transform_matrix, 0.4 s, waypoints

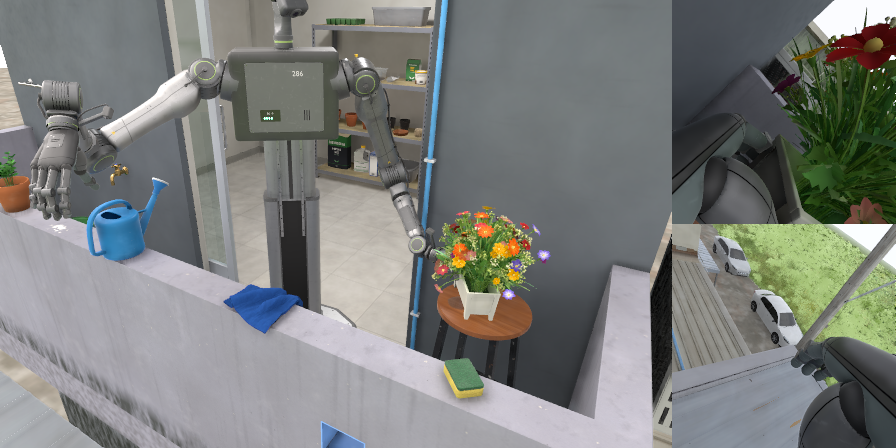R 690 -465 1255, 0 9 -100, 100 0 0, 114, tips 18 -29 138, 25 141 138, 5 141 138, -15 142 134, -34 139 110. L 424 618 835, 99 9 -9, 9 -100 0, 92, tips 17 6 148, 24 -111 151, 4 -96 149, -15 -100 145, -33 -107 130. Camera 1701 44 1665, -90 7 -44, 8 100 0
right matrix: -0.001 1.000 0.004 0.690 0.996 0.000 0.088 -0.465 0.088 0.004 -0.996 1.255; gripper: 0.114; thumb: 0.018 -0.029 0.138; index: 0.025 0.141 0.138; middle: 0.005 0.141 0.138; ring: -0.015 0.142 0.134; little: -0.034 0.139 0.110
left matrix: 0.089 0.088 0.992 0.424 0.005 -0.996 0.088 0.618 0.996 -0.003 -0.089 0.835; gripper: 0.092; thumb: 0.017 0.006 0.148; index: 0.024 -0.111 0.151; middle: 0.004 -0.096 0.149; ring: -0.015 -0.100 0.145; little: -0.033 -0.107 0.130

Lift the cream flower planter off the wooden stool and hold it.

right matrix: 0.005 1.000 0.020 0.693 0.957 -0.011 0.290 -0.396 0.290 0.018 -0.957 1.248; thumb: 0.018 -0.031 0.136; index: 0.025 0.139 0.139; middle: 0.005 0.139 0.139; ring: -0.015 0.140 0.135; little: -0.033 0.138 0.111
left matrix: 0.078 -0.126 0.989 0.461 -0.013 -0.992 -0.125 0.539 0.997 -0.003 -0.079 0.894; gripper: 0.077; thumb: 0.015 -0.038 0.148; index: 0.024 -0.099 0.153; middle: 0.005 -0.081 0.146; little: -0.032 -0.101 0.131
